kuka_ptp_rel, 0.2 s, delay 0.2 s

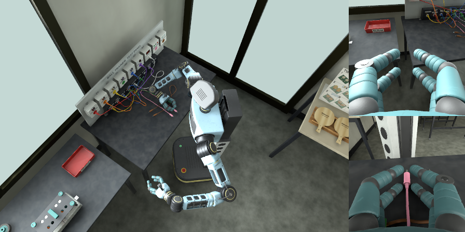R joints 0 61 -32 92 117 -104 -35, 206 -258 27, -67 67 -32, 71 70 0, 9, tips 19 -12 131, 19 13 131, -19 15 132, -19 -16 131. L joints -47 54 56 119 123 -64 31, 403 357 254, 58 -70 -42, -77 -64 0, 21, tips 19 19 131, 19 -19 131, -19 -19 131, -19 19 131. Torso joints 663. Base. Camera 343 672 1731, -7 -45 -89, -99 11 3

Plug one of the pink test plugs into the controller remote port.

R: GRIP(0.2)
R: SET_thumb({thumb_x 0.0, thumb_y 2.8, thumb_z 0.0})
R: SET_index({index_x 0.0, index_y -2.5, index_z 0.0})
R: SET_middle({middle_x 0.0, middle_y -2.1, middle_z -0.1})
R: SET_ring({ring_x 0.0, ring_y 2.2, ring_z -0.2})
L: GRIP(21.8)
